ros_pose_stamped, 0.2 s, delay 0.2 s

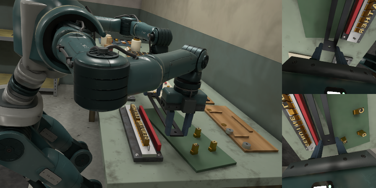R 318 -399 868, 0 0 -100, 98 -17 0, 40. L 366 -126 870, 0 0 -100, -99 17 0, 40. Base. Camera -49 -905 1201, 40 84 -36, 92 -37 14
right_pose: {position: {x: 0.3180, y: -0.3986, z: 0.8676}, orientation: {x: -0.766, y: -0.642, z: 0.000, w: 0.001}}
right_gripper: {position: 0.0399}
left_pose: {position: {x: 0.3663, y: -0.1256, z: 0.8696}, orientation: {x: 0.644, y: -0.765, z: -0.001, w: 0.001}}
left_gripper: {position: 0.0399}
base: {forward: 0.0000, left: 0.0000, turn_left: 0.000}

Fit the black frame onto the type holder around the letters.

right_pose: {position: {x: 0.2415, y: -0.4175, z: 0.8679}, orientation: {x: -0.766, y: -0.643, z: 0.004, w: 0.003}}
right_gripper: {position: 0.0302}
left_pose: {position: {x: 0.2894, y: -0.1431, z: 0.8696}, orientation: {x: 0.640, y: -0.768, z: -0.002, w: 0.001}}
left_gripper: {position: 0.0300}
base: {forward: -0.0001, left: 0.0000, turn_left: 0.000}
